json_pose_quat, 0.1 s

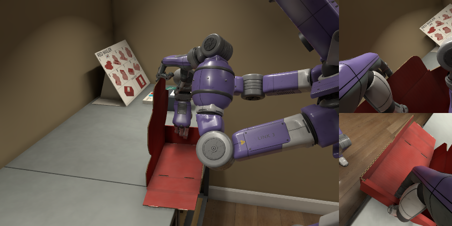R 574 -26 841, 10 -31 -95, -26 91 -33, 0, tips 16 35 123, 16 55 123, 7 45 63, -10 43 56. L 592 94 1074, 40 -4 -92, -91 10 -40, 39, tips 15 -10 124, 15 -84 126, 6 -44 75, -10 -40 66. Base. Camera 152 1011 1385, 40 -84 -37, -90 -43 0
{"right": {"position": [0.574, -0.026, 0.841], "rotation": [0.029, -0.136, 0.977, -0.163], "gripper": 0.000, "thumb": [0.016, 0.035, 0.123], "index": [0.016, 0.055, 0.123], "middle": [0.007, 0.045, 0.063], "ring": [-0.010, 0.043, 0.056]}, "left": {"position": [0.592, 0.094, 1.074], "rotation": [0.138, -0.654, 0.728, -0.153], "gripper": 0.039, "thumb": [0.015, -0.010, 0.124], "index": [0.015, -0.084, 0.126], "middle": [0.006, -0.044, 0.075], "ring": [-0.010, -0.040, 0.066]}, "base": [0.000, 0.000, 0.000]}

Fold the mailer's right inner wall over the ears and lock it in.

{"right": {"position": [0.575, -0.028, 0.832], "rotation": [0.029, -0.136, 0.976, -0.167], "thumb": [0.017, 0.047, 0.119], "index": [0.017, 0.049, 0.121]}, "left": {"position": [0.593, 0.094, 1.073], "rotation": [0.137, -0.654, 0.728, -0.153], "middle": [0.006, -0.044, 0.074]}}
